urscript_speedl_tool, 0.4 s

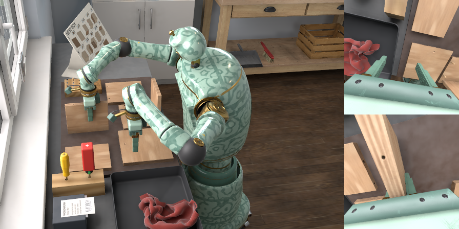R -296 1120 1467, 0 100 -3, -22 2 97, 18. L -85 1028 1208, 0 100 0, -18 0 98, 80. Base. Camera 1215, 3 59 80, 100 -6 0

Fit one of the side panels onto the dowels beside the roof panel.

speedl(in_tool([-0.001, -0.002, -0.116, 0.00, 0.00, 0.00]), a=5) # right
rq_move(254) # right
speedl(in_tool([0.000, 0.000, 0.000, 0.00, 0.00, 0.00]), a=5) # left
rq_move(71) # left
set_base([0.000, 0.000, 0.000])
